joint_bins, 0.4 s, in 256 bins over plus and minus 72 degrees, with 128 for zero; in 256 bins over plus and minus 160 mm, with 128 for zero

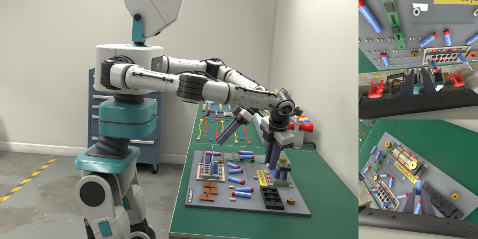R joints 88 28 -98 54 119 -74 -14, 595 -146 116, -5 44 -90, 56 -73 -39, 17. L joints 89 28 -106 73 127 -96 53, 398 142 113, -60 -17 -78, 22 -97 4, 24. Torso joints 379. Base. Camera 495 -1704 554, -14 97 -19, 99 16 5

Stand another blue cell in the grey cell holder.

135 127 120 141 136 124 166 0 131 145 121 142 109 130 106 47 128 128 128 128
